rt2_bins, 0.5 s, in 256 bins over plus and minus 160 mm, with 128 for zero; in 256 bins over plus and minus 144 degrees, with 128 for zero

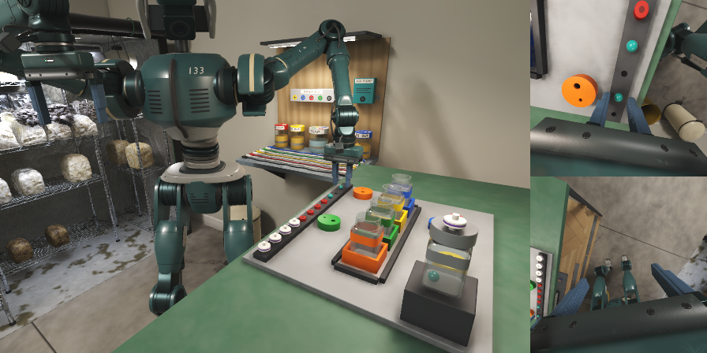R 398 -124 316, 0 0 -100, 0 -100 0, 110. L 80 485 47, 1 0 -100, -55 -83 0, 31. Base. Camera 973 294 390, -94 -6 -34, -5 100 -3

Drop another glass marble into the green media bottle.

0 128 128 128 128 128 128 0 128 128 121 128 128 128 228 128 128 128
